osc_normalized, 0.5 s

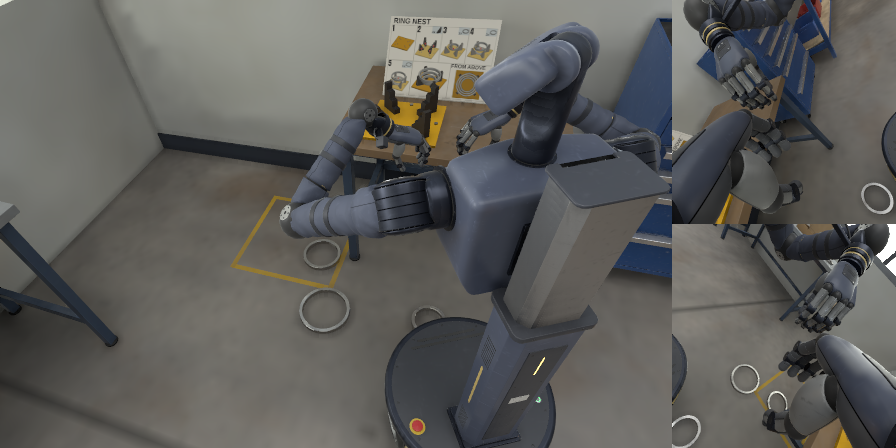R 397 -95 884, 0 14 -99, 0 99 14, 50, tips 15 14 124, 21 80 125, 4 80 125, -12 80 122, -27 82 109. L 401 92 886, 0 -14 -99, 0 99 -14, 39, tips 15 -20 124, 21 -74 125, 4 -73 125, -12 -75 122, -27 -76 109. Base. Camera -477 410 1624, 69 -7 -72, -18 -98 -8

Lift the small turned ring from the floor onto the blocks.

[0.001, 0.005, -0.001, 0.000, 0.000, 0.000, -0.05, 0.000, 0.000, 0.000, 0.000, 0.000, 0.000, 0.000, 0.000, 0.000, 0.000, 0.000, 0.000, 0.000, 0.000, 0.000, 0.001, 0.004, -0.001, 0.000, 0.000, 0.000, 0.19, 0.000, 0.000, 0.000, 0.000, 0.000, 0.000, 0.000, 0.000, 0.000, 0.000, 0.000, 0.000, 0.000, 0.000, 0.000, 0.001, 0.000, -0.187]
